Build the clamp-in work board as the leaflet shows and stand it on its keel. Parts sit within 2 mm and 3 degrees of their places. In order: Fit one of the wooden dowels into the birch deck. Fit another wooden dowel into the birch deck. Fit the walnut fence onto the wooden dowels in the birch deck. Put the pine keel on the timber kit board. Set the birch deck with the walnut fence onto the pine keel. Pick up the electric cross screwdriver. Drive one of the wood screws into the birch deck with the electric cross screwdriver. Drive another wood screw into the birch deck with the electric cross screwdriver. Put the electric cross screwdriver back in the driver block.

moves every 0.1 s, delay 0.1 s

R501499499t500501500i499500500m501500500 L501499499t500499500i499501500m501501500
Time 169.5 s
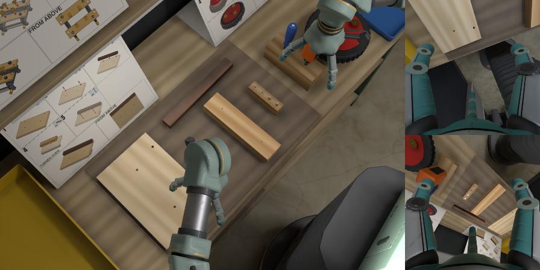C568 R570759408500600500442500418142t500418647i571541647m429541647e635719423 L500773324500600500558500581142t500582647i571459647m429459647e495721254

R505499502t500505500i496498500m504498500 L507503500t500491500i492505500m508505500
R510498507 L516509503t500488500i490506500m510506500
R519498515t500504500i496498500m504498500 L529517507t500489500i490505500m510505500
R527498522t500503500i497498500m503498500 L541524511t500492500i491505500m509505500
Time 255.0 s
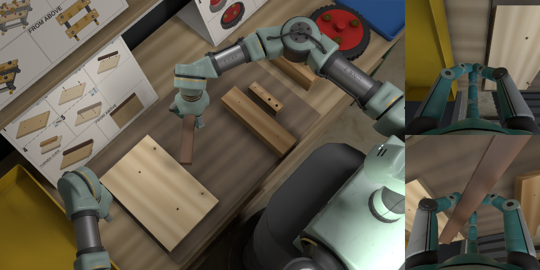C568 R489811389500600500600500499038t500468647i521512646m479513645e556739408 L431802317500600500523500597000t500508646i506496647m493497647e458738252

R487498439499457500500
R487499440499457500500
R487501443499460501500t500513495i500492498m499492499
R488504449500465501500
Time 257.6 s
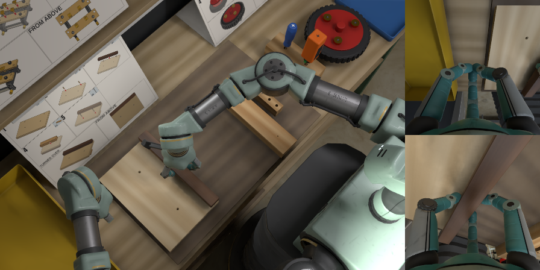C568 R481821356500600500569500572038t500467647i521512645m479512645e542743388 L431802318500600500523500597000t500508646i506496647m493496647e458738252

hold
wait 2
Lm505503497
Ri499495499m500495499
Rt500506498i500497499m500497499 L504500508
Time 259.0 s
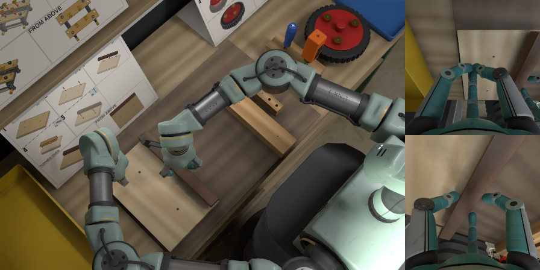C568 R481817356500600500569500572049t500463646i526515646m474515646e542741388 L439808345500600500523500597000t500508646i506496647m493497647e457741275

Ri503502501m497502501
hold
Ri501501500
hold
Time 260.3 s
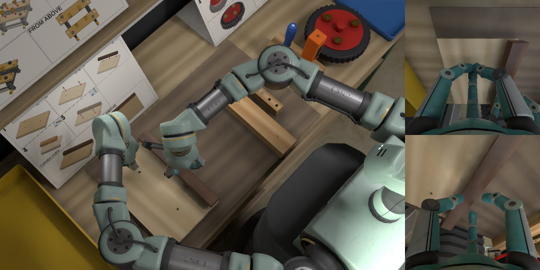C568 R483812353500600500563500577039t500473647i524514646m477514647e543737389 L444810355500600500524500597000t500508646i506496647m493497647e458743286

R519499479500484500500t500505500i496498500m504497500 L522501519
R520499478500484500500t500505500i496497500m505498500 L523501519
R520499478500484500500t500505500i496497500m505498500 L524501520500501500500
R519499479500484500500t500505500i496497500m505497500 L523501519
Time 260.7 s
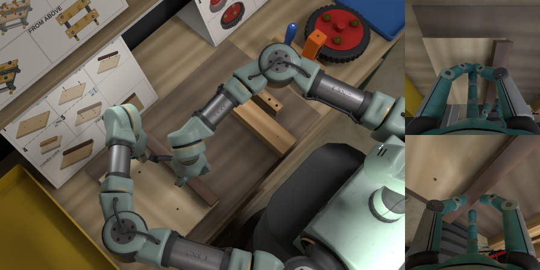C568 R489812347500600500550500587027t500480647i520512646m481511647e543735389 L450811361500600500523500597000t500508646i506496647m493497647e459744291

R518499480500485500500t500505500i496498500m505497500 L522501519
R517500482500486500500t500505500i496498500m505497500 L520501517
R515500485500488500500t500505500i496498500m505497500 L519501515t500496498
R512499488500490500500t500505500i496498500m505497500 L515501512
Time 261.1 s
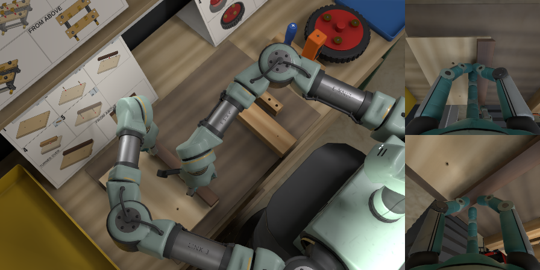C568 R494812340500600500534500594015t500486647i515509647m487508647e543734388 L457812367500600500524500597000t500508646i506496647m493497647e461745297

R510499491500492500500t500505500i496497500m505497500 L513500510
R507502493t500505500i496497500m505497500 L509503507
R505507496t500505500i496497500m505497500 L506507503
R503511498t500504500i495498500 L503511501
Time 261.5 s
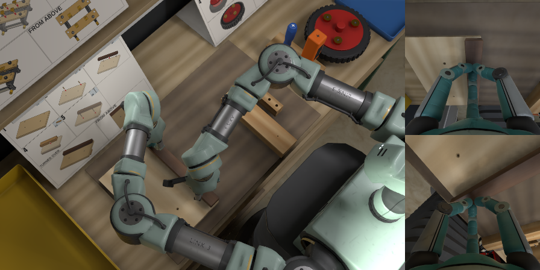C568 R497813337500600500525500597003t500492647i511506647m493504647e542734387 L461813371500600500524500597000t500508646i506496647m493497647e462745301

R502513499i495498500 L502514500
R501514500i495497499 L501514500
R501516500t500506497i495497497m507495496 L502516500
R501519500 L501519500t500496499
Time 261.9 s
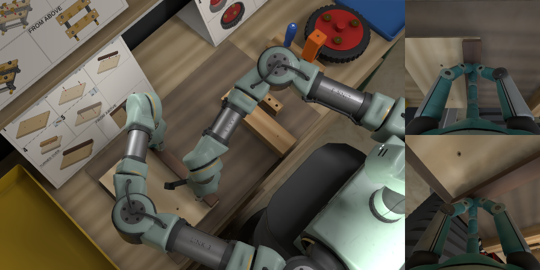C568 R498816337500600500524500597000t500493648i508504648m494505648e542736387 L461816371500600500524500597000t500508646i506496647m493496647e463747301

R500522500t500521487i476487481m525484480 L501522500i496503498
R500525501t500536470i460477455m540475453 L501525500m504503498
R499527501t500540461i456475441m544472438 L501528500t500480487i475515480m525515480
R499526502t500539462i457475442m543472440 L501528499t500466473i461524456m539523457
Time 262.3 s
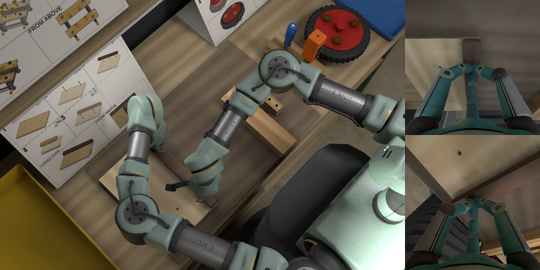C568 R498818336499600500524500597000t500496646i507504646m497505646e542738387 L461818371499600501524499597000t500507646i506495646m493496646e463749302

Rt500538463i457475443m542472441 Lt500461464i457526441m543526442
R499523503500499499500t500538464i457475444 Lt500463465i457526443m542526444
Rm542472442 L500523497
Li457527444m543526445
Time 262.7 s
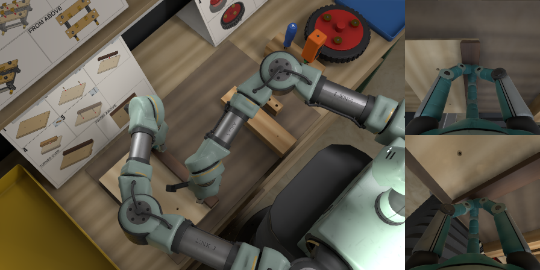C568 R498819336499600500524500597000t500497645i506504645m497506645e541739387 L462819372499600502524499597000t500504644i504495645m495496644e463751302

Lt500464466
L497502502500500500500
hold
hold
hold
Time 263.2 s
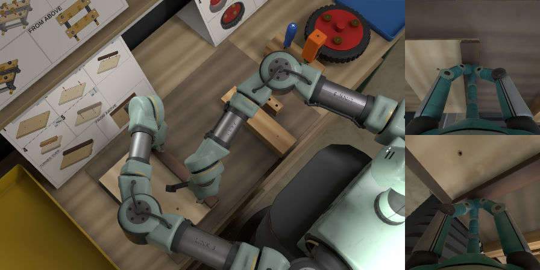C568 R498819336499600500524500597000t500497645i506504645m497506645e541739387 L462819372499600502524499597000t500504644i504495645m495496645e463750302

L498503500
Li457527443
Rt500537464 L499500500i458526443m542525444
Ri458476445 Lt500465466
Rt500536464m541473443 Li459526443m542524444
Ri459477445m541474443 Lt500466466i460526443m541523444
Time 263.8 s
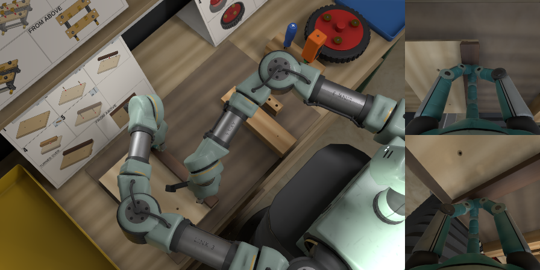C568 R498819336500600499524501597000t500497645i506504645m497506645e541739387 L461819372499600502524499597000t500504644i504495645m495496645e463750302

R500520502t500534465i460478447m540475445 Lt500467467i461526445m540522446
R500509502t500517483i473486471m527483470 Lt500484483i474519469m527515470
R501495504t500484500i504504498m497501497 Lt500517500i504502495m497498496
R507481512500503500500t500448504i543526505m460523506 L500499497498500499500t500545503i541479503m459476504
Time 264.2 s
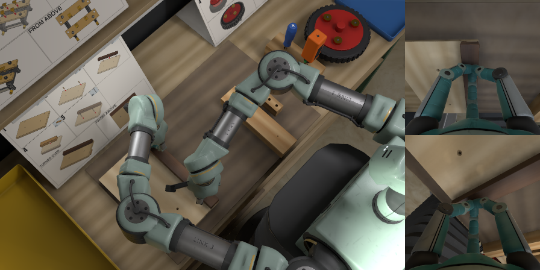C568 R498820336500600500524500597000t500496643i506503643m497505643e541739387 L461819372499600502524499597000t500505643i504497644m495497644e463750302

R516468521500506500500t500443504i549530505m449530505 L503493495t500550504i549473504m453471505
R529469533500509501500t500454500i540524502m456525503 L505474494t500543502m458476504
R538479544500512501500t500483499i518510498m478512498 L505457492500501499500t500517499i522487499m470482499
R542491551500514500500t500497500i505503499m493503498 L499446480502506499500t500503500i506496499m488493498
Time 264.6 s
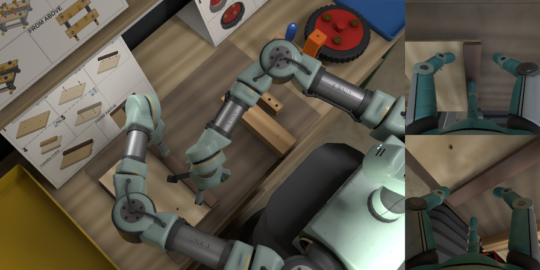C568 R501814342500600500528500596098t500440646i549529648m454530649e545734393 L461818372500600500524500597090t500555646i546476648m456475648e463748302

R543496554500514500500t500502500i501500499m498500499 L493450464504511497500i500499499m500500499
R543499555500514499500t500503500i499499499m500499499 L487466445506516496500t500498500i498500500m505503500
R543499554500514499500m500499500 L484481433508519495500t500498500i498500500
R543499554500515499500m501499500 L483492426509522495500i498500500m503502500
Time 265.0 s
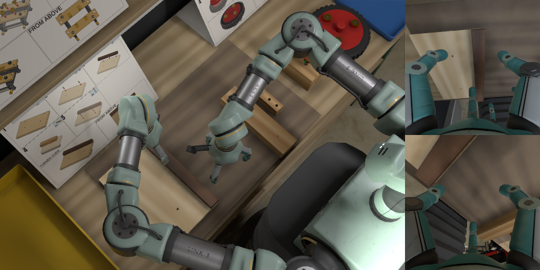C568 R514811358499600500542501591108t500438646i553531647m447532647e558731409 L459803363502600504533496594103t500558646i552472646m447470646e459739290

R543499555501515500500 L483497424510523495500
R544499555501515500500m501499500 L484498426509522495500
R544500555500515500500 L485499430509521495500
R544500555500514500500t500501500i499499500m500498499 L487499441507518495500t500499500i499500500m501501500
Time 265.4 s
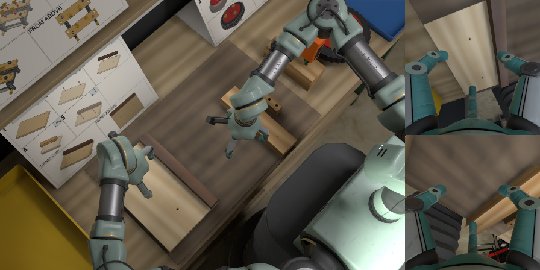C568 R528811378500600500558500582106t500439646i553531646m448531647e580730425 L453801337510599514556483581099t500557646i550472646m450471646e457740256

R541501553500514500500 L490499454505514496500
R534505543500511499500m500499500 L494499471503509498500
R524509530500508499500
R514508517
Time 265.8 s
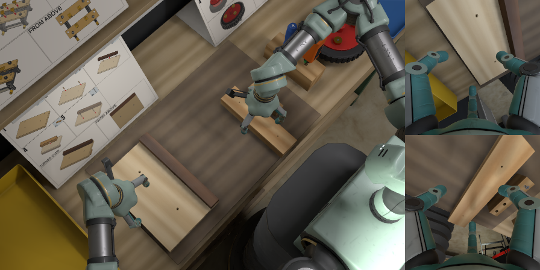C568 R539812392499600500568501573104t500440646i552530646m448530646e594730431 L450801324516597517566476571098t500556646i549471646m451472646e459741245

hold
hold
R502500500
hold
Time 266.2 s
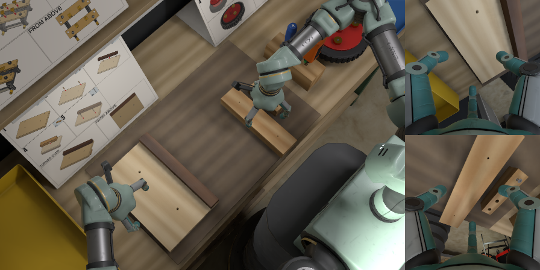C568 R542814397500600500571500571104t500440646i552530646m448530647e598732433 L449801322517597517567476570097t500556646i549471646m451472646e459741244

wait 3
R501500500
hold
hold
R501507500
R500515499
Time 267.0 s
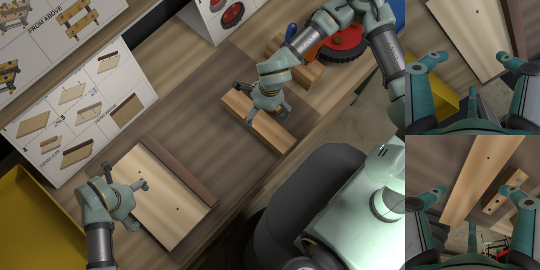C568 R542815397500600500571500571104t500440646i552530646m448530647e598732433 L449801322517597517567476570097t500556646i549471646m451472646e459741244

R500520499
R501521499
R501520500
R502518500
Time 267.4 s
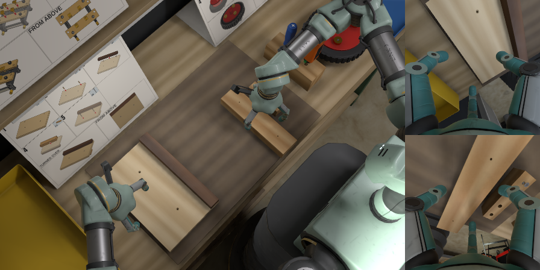C568 R542820396500600500571500571104t500440646i552530646m448530647e597735433 L449801322517597517567476570097t500556646i549471646m451472646e459741244

R502512500
hold
R501502500
hold
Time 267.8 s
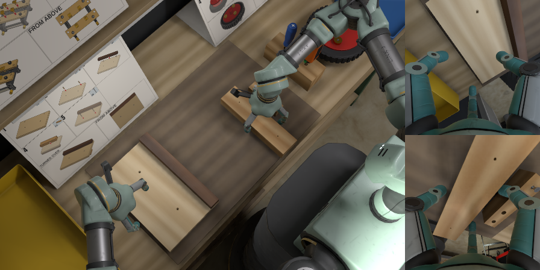C568 R542825396500600500571500571104t500440646i552530646m448530647e596739433 L449801322517597517567476570097t500556646i549471646m451472646e459741244

hold
hold
Rt500504500i496498500m504498500
Rt500512500i489494500m511494500
Ri489494500
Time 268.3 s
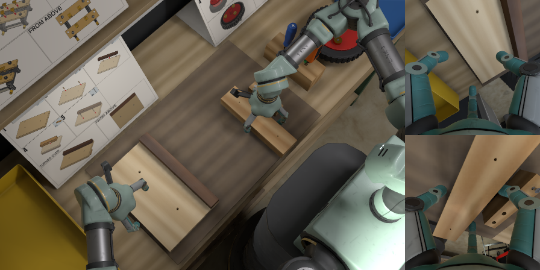C568 R542825396500600500571500571103t500441646i551530646m449529647e596739433 L449801322517597517567476570097t500556646i549471646m451472646e459741244

Rt500508500i491495500m509495500
Rt500493500i501500500m504497500
Rt500497501i498497500
Rt500505500i490493499m509494499
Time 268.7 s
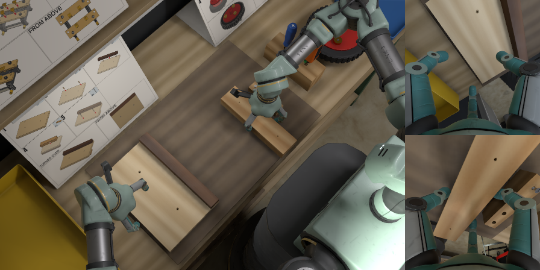C568 R542825396500600500571500571086t500444647i543525646m459524647e596739433 L449801322517597517567476570097t500556646i549471646m451472646e459741244

Rt500514499i481489496m517489496
Rt500515499i481489496m518489496
Rt500521497i483487495m517487495
Rt500523497i490486497m511487497
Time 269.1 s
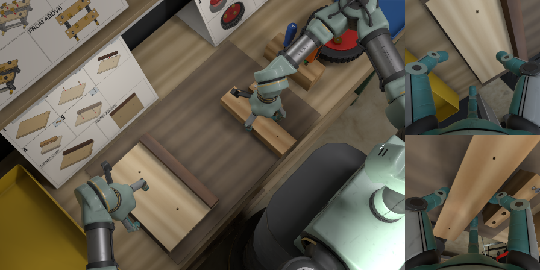C568 R542825397500600500571500571068t500447647i529522645m471522645e596739433 L449801322517597517567476570097t500556646i549471646m451472646e459741244

Rt500519498i496487498m505487498
Rt500515499i502488500m499489500
Rt500512499i505491500m495491500
Rt500510499i506493500m494493500
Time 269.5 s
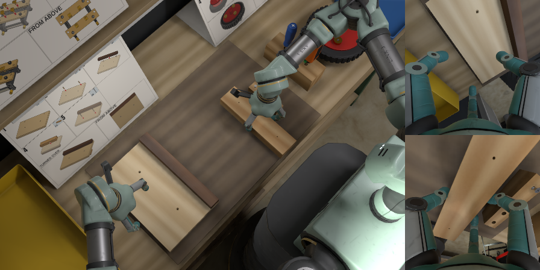C568 R542825397500600500571500571066t500446647i528521645m472521645e596739433 L449801322517597517567476570097t500556646i549471646m451472646e459741244

Rt500509500i506495501m493495501
Rt500510499i505494500m495494500
Rt500517498i500490499m500490499
Rt500522497i493485496m508485496
Rt500524497i491484496m510484496
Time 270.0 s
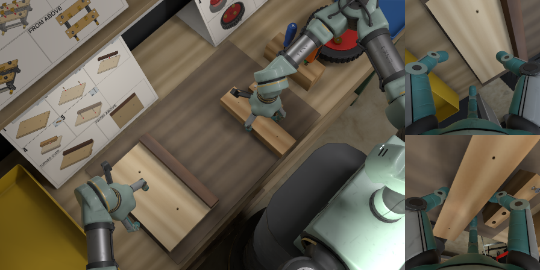C568 R542825396500600500571500571070t500446646i531521646m469521646e596739433 L449801322517597517567476570097t500556646i549471646m451472646e459741244

R500497499t500520497i492484496m508484496
R495491496t500519498i495485497m505486497
R487484490t500517498i498487498m502487498
R473484481i499488498m502488498
